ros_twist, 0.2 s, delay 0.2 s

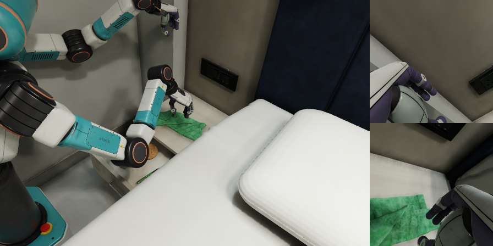R 697 -158 239, -10 7 -99, 79 -60 -12, 30, tips 15 26 122, 21 71 123, 4 71 123, -12 71 119, -27 72 107. L 806 3 518, 21 1 -98, -98 -8 -21, 37, tips 15 -21 122, 21 -73 123, 4 -73 123, -12 -75 120, -28 -76 107. Camera 28 -778 1035, 55 48 -69, 69 -73 4

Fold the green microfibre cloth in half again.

right_twist: {linear: {x: 0.042, y: -0.093, z: -0.046}, angular: {x: 0.00, y: 0.00, z: -0.18}}
right_gripper: {position: 0.030}
right_thumb: {thumb_x: 0.000, thumb_y: 0.000, thumb_z: 0.000}
right_index: {index_x: 0.000, index_y: 0.000, index_z: 0.000}
right_middle: {middle_x: 0.000, middle_y: 0.000, middle_z: 0.000}
right_ring: {ring_x: 0.000, ring_y: 0.000, ring_z: 0.000}
right_little: {little_x: 0.000, little_y: 0.000, little_z: 0.000}
left_twist: {linear: {x: -0.091, y: -0.015, z: -0.196}, angular: {x: -0.03, y: 0.10, z: 0.09}}
left_gripper: {position: 0.031}
left_thumb: {thumb_x: 0.000, thumb_y: 0.000, thumb_z: 0.000}
left_index: {index_x: 0.000, index_y: 0.007, index_z: 0.000}
left_middle: {middle_x: 0.000, middle_y: 0.008, middle_z: 0.000}
left_ring: {ring_x: 0.000, ring_y: 0.000, ring_z: 0.000}
left_little: {little_x: 0.000, little_y: 0.000, little_z: 0.000}
